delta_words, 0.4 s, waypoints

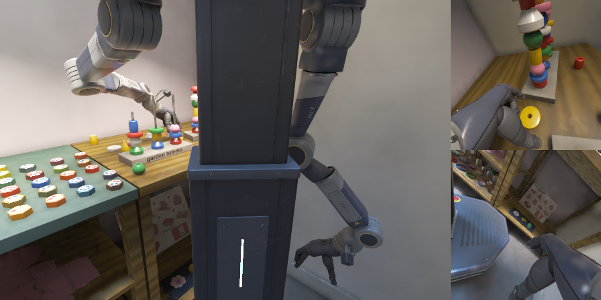R 300 626 599, 0 100 0, -80 0 60, 96, tips 15 -12 123, 21 106 124, 4 106 125, -13 107 122, -28 104 102. L -233 284 1090, 36 93 -11, -28 -1 -96, 59, tips 15 4 124, 15 -97 125, 6 -44 74, -10 -40 66, -21 -39 59. Base. Camera 1172, 0 32 95, 100 -1 0

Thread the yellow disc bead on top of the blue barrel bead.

R near 1 tipaway 0 L right 4 down 4 away 4 tipaway 0 open 1t500499500i500500500m500500500r500500499l500500500 B499500500
